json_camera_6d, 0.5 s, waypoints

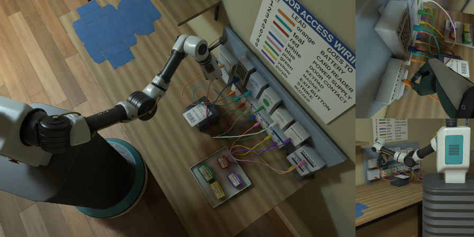R 183 -225 1205, 29 -21 93, 40 91 8, 0, tips 10 41 123, 16 53 125, 7 44 66, -10 42 59, -21 41 54. Base. Camera 1216, -5 -36 -93
{"arm": {"position": [0.183, -0.225, 1.205], "rotation": [0.867, -0.354, -0.351, 0.404, 0.912, 0.078], "gripper": 0.000, "thumb": [0.010, 0.041, 0.123], "index": [0.016, 0.053, 0.125], "middle": [0.007, 0.044, 0.066], "ring": [-0.010, 0.042, 0.059], "little": [-0.021, 0.041, 0.054]}, "base": [0.000, 0.000, 0.000]}

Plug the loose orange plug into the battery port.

{"arm": {"position": [0.189, -0.231, 1.207], "rotation": [0.868, -0.343, -0.360, 0.394, 0.916, 0.076], "gripper": 0.000, "thumb": [0.016, 0.044, 0.122], "index": [0.018, 0.045, 0.123], "middle": [0.007, 0.044, 0.069], "ring": [-0.010, 0.041, 0.062], "little": [-0.021, 0.040, 0.055]}, "base": [0.000, 0.000, 0.000]}
